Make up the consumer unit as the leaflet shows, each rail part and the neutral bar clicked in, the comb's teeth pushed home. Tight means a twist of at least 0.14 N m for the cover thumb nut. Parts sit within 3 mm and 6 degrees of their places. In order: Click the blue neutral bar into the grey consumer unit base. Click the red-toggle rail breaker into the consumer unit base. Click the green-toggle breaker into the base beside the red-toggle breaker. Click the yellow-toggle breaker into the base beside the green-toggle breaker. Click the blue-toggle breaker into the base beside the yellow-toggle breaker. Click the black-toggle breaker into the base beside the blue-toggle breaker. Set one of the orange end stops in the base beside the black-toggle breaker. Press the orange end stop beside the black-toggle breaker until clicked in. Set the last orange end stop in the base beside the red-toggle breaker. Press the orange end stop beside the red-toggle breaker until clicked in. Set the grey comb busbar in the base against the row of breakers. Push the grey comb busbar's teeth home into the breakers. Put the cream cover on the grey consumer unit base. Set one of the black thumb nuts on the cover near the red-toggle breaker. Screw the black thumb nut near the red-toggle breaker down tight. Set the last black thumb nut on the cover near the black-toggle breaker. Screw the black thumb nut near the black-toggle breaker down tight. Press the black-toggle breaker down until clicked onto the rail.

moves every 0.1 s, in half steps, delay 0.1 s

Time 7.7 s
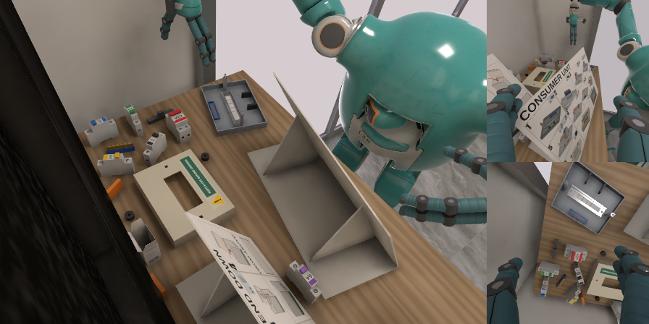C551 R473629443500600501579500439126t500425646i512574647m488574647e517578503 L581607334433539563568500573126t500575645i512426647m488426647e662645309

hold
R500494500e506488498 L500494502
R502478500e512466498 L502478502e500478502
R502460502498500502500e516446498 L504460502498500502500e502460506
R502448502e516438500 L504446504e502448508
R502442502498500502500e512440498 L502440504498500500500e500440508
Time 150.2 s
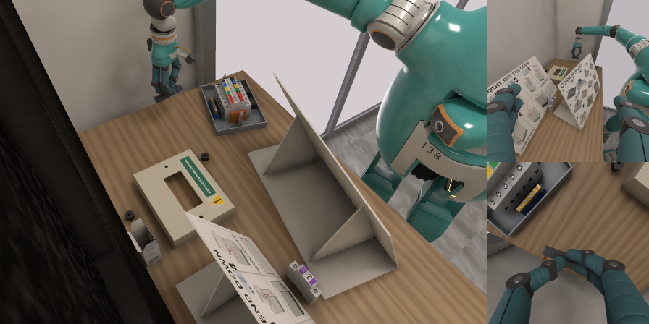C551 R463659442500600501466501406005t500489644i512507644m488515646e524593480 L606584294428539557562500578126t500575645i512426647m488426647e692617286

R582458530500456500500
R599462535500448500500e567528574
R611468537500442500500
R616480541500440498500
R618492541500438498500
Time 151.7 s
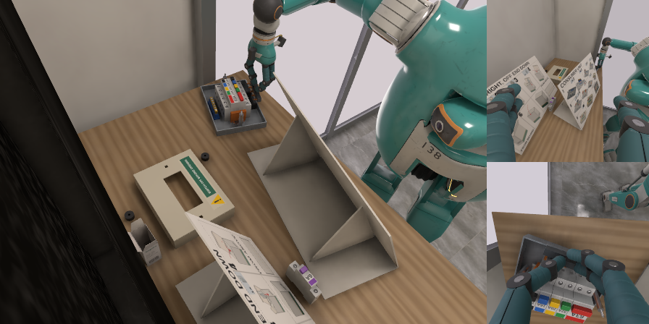C551 R522671463500600501567501426005t500488645i512507644m488515646e575618514 L606584294428539557562500578126t500575645i512426647m488426647e692616286

hold
hold
R490504498494494499500
R482508499490488498500
R484510497493492497500i500499500m500489496
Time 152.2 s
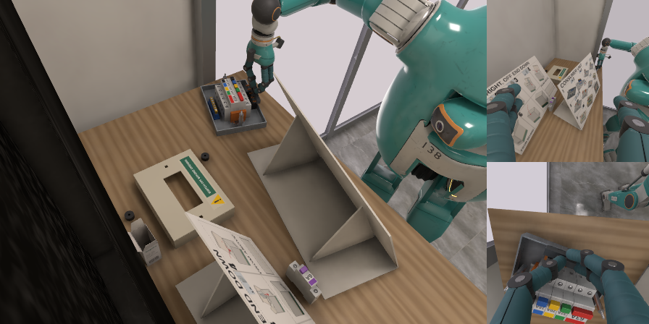C551 R521672462500600498569498428004t500489646i512506644m488515647e576619514 L606584294428539557562500578126t500575645i512426647m488426647e692616286

R487508495
R487504495
R489500496
R491500496
R492500499t500505498m500491497
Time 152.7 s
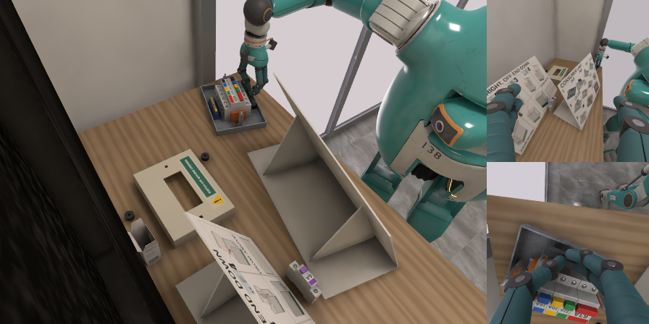C551 R517673461502600496571496430004t500489646i512505644m488515647e573620513 L606584294428539557562500578126t500575645i512426647m488426647e692616286

Rt500502499m500497499
R498500500t500499500i500501500m500501500
Rt500498500i500503500m500502500
Rt500497500i500504500m500503500
Rt500496500i500505501m500504500
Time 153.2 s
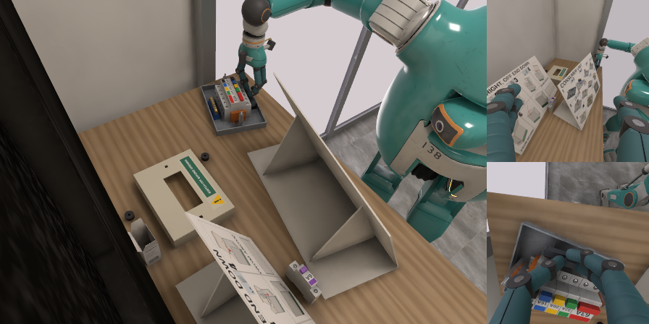C551 R516673461502600496571496430007t500487646i512506644m488517647e571620513 L606584294428539557562500578126t500575645i512426647m488426647e692616286

Rt500495500i500507502
Rt500495500i500507502m500500499
Rt500495500i500506501m500497499
Rt500495500
R500500500502502500500t500495501i500503501m500498500
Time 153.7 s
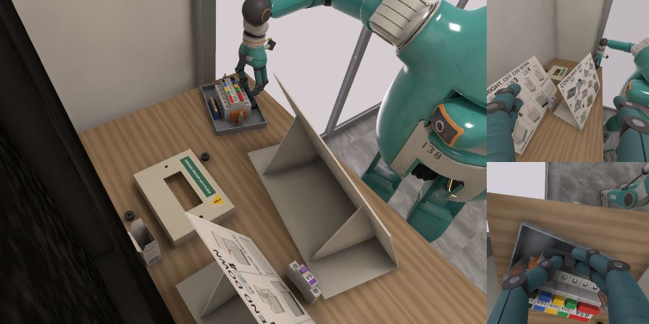C551 R517673461502600496571496430016t500484645i512515646m488519647e572620513 L607584294428539557562500578126t500575645i512426647m488426647e692616286

R502502498506512503500t500495501
R507502497509520504500t500493501i500504500m500503500
R511502498508520501500t500494500
R512500502504514501500t500497500i500505500m500504500
R515504505500512500500i500504500m500503500
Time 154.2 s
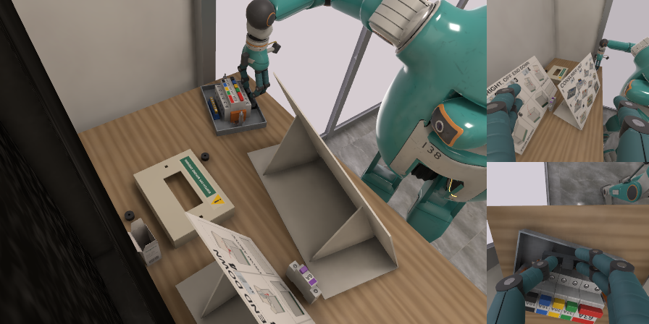C551 R518673461499600501561501421026t500476646i512519646m488520647e571619513 L606584294428539557562500578126t500575645i512426647m488426647e692616286

R517508505500512500500t500498500i500506500m500505500
R513512505500510500500
R508514501500508500500t500497500i500504500m500505500
R502514500500508500500t500496500i500504500m500504500
R498510500500508500500t500496500i500504500m500504500
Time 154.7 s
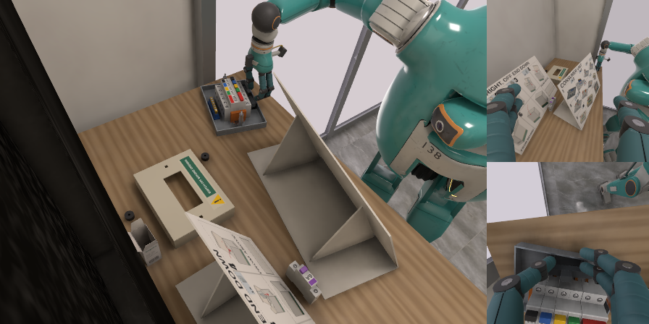C551 R522676462499600501553502415035t500474646i512525646m488525647e575621513 L606584294428539557562500578126t500575645i512426647m488426647e692616286

R494506497t500495500i500505500m500505500
R491502496500502500500t500497500
R489500496m500502500
R489500496
R491500496
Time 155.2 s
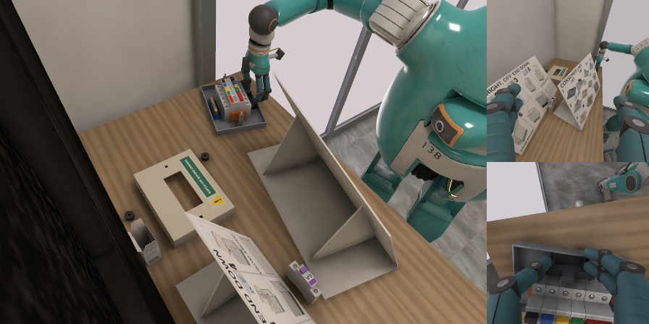C551 R519677461499600501550502414044t500469646i512530646m488530647e573622512 L606584294428539557562500578126t500575645i512426647m488426647e692616286

R492500499
R490498498
hold
R496500497t500498500
R500500500
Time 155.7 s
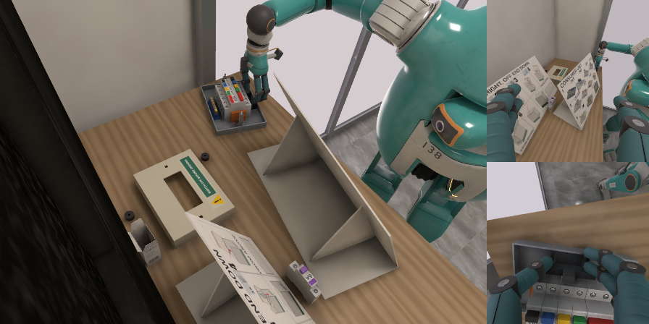C551 R519677461500600502550501413043t500470645i512530646m488530647e572622512 L607584294428539557562500578126t500575645i512426647m488426647e692616286

R504500501
R506498501t500498500
hold
R502500500
Rt500501500
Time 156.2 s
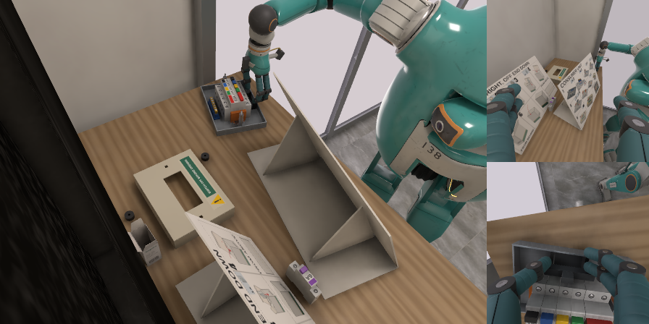C551 R520677461499600501550502414046t500468645i512531646m488530647e573622512 L606584294428539557562500578126t500575645i512426647m488426647e692616286

Rt500501500
R500496500
R500480500
R500458500t500496500i500504500m500505500
R500434500498500500500t500487500i500513500m500513500
R495422495498502502500t500479500i500521500m500521500
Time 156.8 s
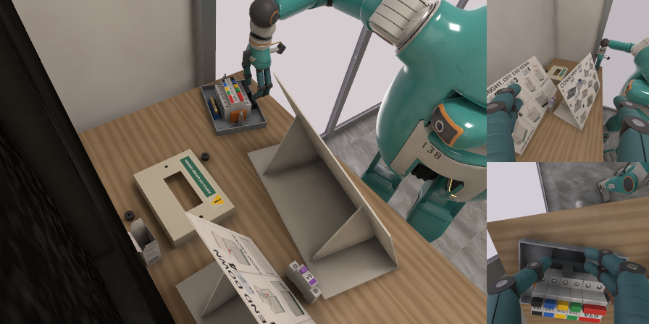C551 R520670461499600501550501414048t500467645i512532646m488532647e573620513 L606584294428539557562500578126t500575645i512426647m488426647e692616286

R476434475494512509500t500474500i500526500m500526500
R454454453493524517500t500471500i500527500m500527500
R437478427496538520500t500476500i500524500m500524500
R428494409500552520500m500517499
R428502399500560510500t500492499i500509499
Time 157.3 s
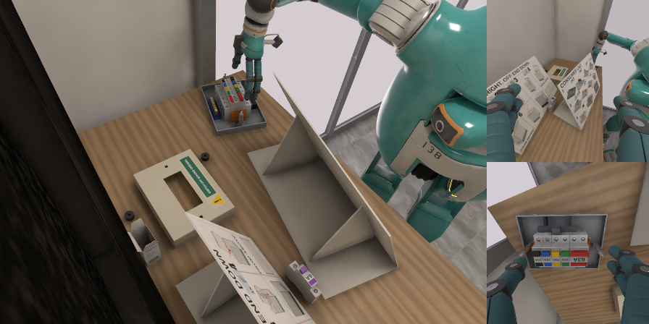C551 R508658449486599499529504404122t500429646i512569647m488569647e561616510 L607584294428539557562500578126t500575645i512426647m488426647e692616286

R431506393498562498500
R437508390494560487500t500499500
R444506390490556480500
R452504391483546481500e425468412 Le500502500
R459504393478534486500e445482424 Le500504500
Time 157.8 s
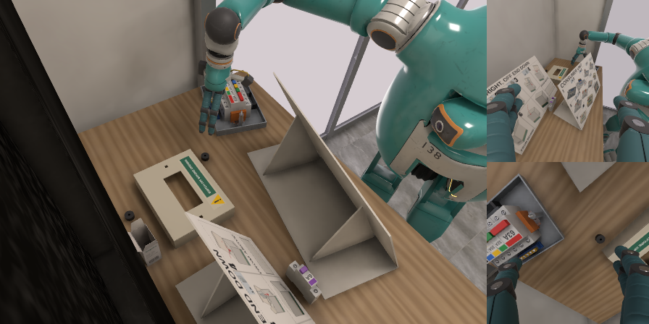C551 R491659419495600503475501403126t500425645i512574646m488574647e529607487 L606584294428540557562500578126t500575645i512426647m488426647e692616286

R466508390475526493500e459496435
R468510388473520503500
R472514391478520510500
R476520402486524510500
R480516413495530505500
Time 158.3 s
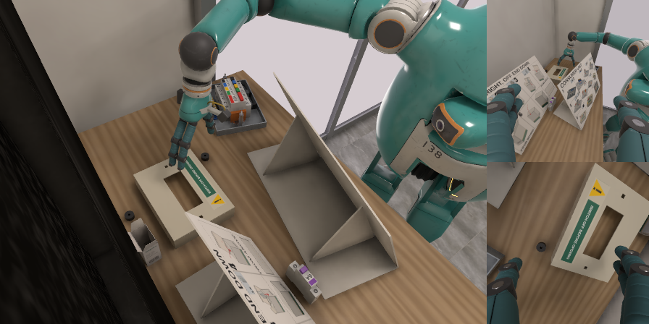C551 R482662389493599485453483413126t500425646i512574646m488574647e517606468 L606584294428539557562500578126t500575645i512426647m488426647e692616286

R484514426505536497500
R485512440512540488500
R487508449515542485500
R491506462513536486500
R496504477510524490500
